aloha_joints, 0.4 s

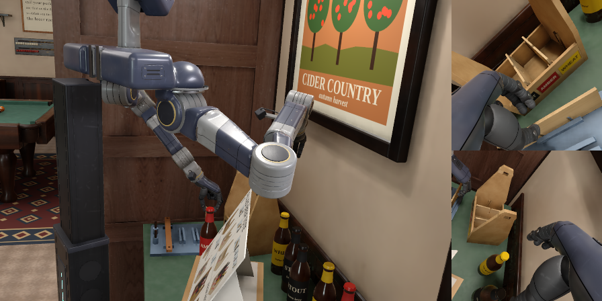R joints 76 76 -74 110 91 -73 -15, 437 -241 433, 0 0 -100, 69 72 0, 96, tips 15 -12 123, 21 106 124, 4 106 125, -13 107 122, -28 104 102. L joints 48 70 -136 97 7 -32 82, 430 140 139, 0 0 -100, -90 44 0, 23, tips 15 -28 124, 24 -66 125, 6 -66 125, -10 -41 66, -21 -39 59. Torso joints 796. Base. Camera -406 -1053 788, 58 77 -27, 81 -59 6
[0.839, 1.219, -2.369, 1.685, 0.127, -0.567, 1.427, 0.24, 0.015, -0.028, 0.124, 0.024, -0.066, 0.125, 0.006, -0.066, 0.125, -0.010, -0.041, 0.066, -0.021, -0.039, 0.059, 1.318, 1.329, -1.297, 1.914, 1.597, -1.279, -0.264, 1.00, 0.015, -0.012, 0.123, 0.021, 0.106, 0.124, 0.004, 0.106, 0.125, -0.013, 0.107, 0.122, -0.028, 0.104, 0.102, 0.796, 0.000, 0.000, 0.000]

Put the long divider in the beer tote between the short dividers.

[0.847, 1.123, -2.375, 1.584, 0.062, -0.529, 1.416, 0.24, 0.015, -0.028, 0.124, 0.024, -0.066, 0.125, 0.006, -0.066, 0.125, -0.010, -0.041, 0.065, -0.021, -0.039, 0.060, 1.318, 1.329, -1.297, 1.914, 1.597, -1.279, -0.264, 1.00, 0.015, -0.012, 0.123, 0.021, 0.106, 0.124, 0.004, 0.106, 0.125, -0.013, 0.107, 0.122, -0.028, 0.104, 0.102, 0.796, 0.000, 0.000, 0.000]
